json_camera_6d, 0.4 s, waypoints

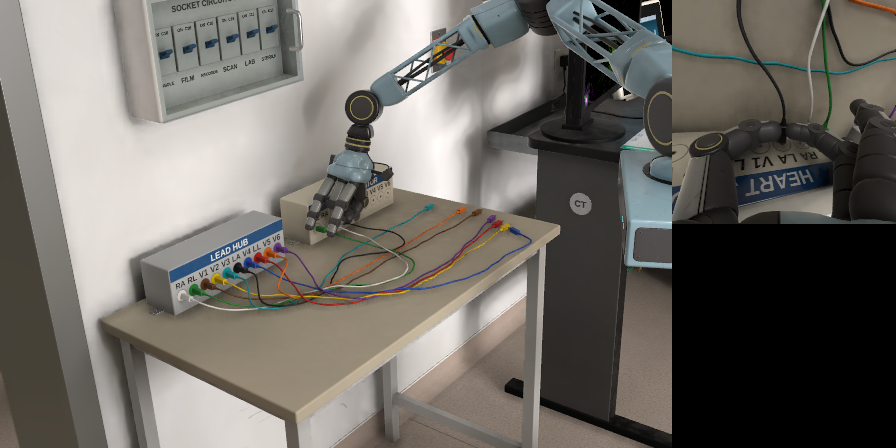R 18 -4 1997, -17 96 21, -54 8 -84, 4, tips 0 -16 158, 30 95 176, 0 12 160, -30 95 176. Base. Camera 799, -6 -92 -38
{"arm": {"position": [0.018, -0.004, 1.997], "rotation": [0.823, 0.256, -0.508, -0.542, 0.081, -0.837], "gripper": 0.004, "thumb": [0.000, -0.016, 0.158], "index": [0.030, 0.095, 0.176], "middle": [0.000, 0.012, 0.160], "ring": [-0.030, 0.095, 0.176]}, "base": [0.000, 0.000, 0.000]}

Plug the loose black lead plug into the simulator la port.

{"arm": {"position": [0.017, -0.004, 1.997], "rotation": [0.818, 0.255, -0.516, -0.550, 0.079, -0.832], "gripper": 0.005, "thumb": [0.000, -0.016, 0.158], "index": [0.030, 0.094, 0.176], "middle": [0.000, 0.013, 0.160], "ring": [-0.030, 0.095, 0.176]}, "base": [0.000, 0.000, 0.000]}
